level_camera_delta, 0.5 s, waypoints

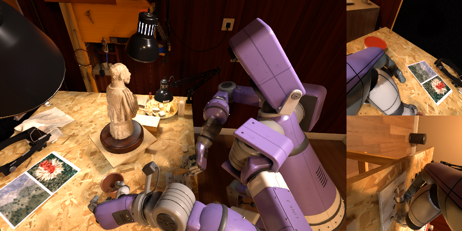R 74 686 443, -79 60 -15, 29 14 -95, 7, tips 15 32 123, 15 64 125, 7 45 63, -10 42 56. L -158 471 233, -43 57 71, 80 -12 58, 29, tips 15 -16 125, 15 -77 126, 6 -43 74, -10 -40 66. Camera 1550, 2 65 76, 100 -4 0

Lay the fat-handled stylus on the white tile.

R500501501500500500493t501514496i502487496m500500500r500499500 L500500500500500500501t500500500m500500500r500500499
